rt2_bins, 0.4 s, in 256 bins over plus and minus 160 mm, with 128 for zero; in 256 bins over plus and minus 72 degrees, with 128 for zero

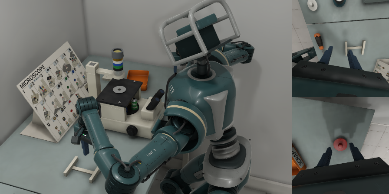R 233 -520 45, 0 -2 -100, -94 -34 0, 56. L 333 318 176, 1 0 -100, 95 -30 0, 48. Base. Camera -217 1270 1161, 28 -78 -56, -94 -33 -1

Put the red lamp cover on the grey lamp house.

0 128 128 116 128 128 128 152 128 128 128 128 128 128 143 128 128 128
